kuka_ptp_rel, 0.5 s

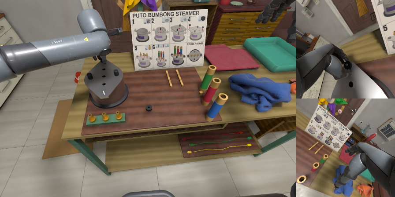R joints 50 122 -26 119 110 -66 29, 495 -382 1162, 0 0 -100, 100 0 0, 96, tips 17 -13 122, 29 106 123, 6 107 125, -18 107 121. L joints 81 55 -79 94 55 -77 86, 700 175 947, 1 1 -100, -91 -42 -1, 29, tips 17 -24 124, 26 -70 125, 6 -70 124, -14 -66 121. Torso joints 577. Camera 127 -5 1326, 64 -4 -77, -6 -100 0

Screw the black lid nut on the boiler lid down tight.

R: PTP_REL {A1 -0.02, A2 -0.05, A3 0.01, A4 -0.03, A5 -0.03, A6 -0.02, A7 0.00}
L: PTP_REL {A1 0.01, A2 -0.03, A3 -0.02, A4 -0.05, A5 0.01, A6 0.01, A7 -0.01}
L: GRIP(20.7)
L: SET_thumb({thumb_x 0.1, thumb_y -6.3, thumb_z -0.3})
L: SET_middle({middle_x 0.0, middle_y -0.4, middle_z 0.3})
L: SET_ring({ring_x 1.0, ring_y 10.9, ring_z -0.9})
